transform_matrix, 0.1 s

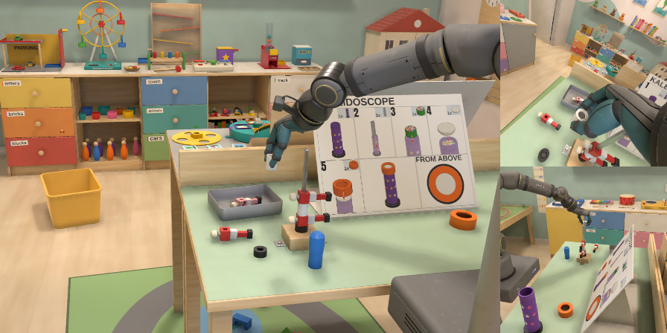R 387 361 198, 1 35 -94, 100 -1 1, 15, tips 13 25 104, 18 52 105, 3 53 105. Base. Camera -609 614 547, 92 -19 -34, -20 -98 3
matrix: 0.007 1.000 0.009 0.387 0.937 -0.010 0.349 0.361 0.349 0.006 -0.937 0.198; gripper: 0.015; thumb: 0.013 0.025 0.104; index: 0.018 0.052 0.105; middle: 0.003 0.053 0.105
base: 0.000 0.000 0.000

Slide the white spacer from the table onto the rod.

matrix: 0.019 1.000 0.003 0.391 0.938 -0.019 0.345 0.309 0.345 -0.003 -0.938 0.239; gripper: 0.000; thumb: 0.014 0.035 0.101; index: 0.018 0.046 0.103; middle: 0.004 0.049 0.104
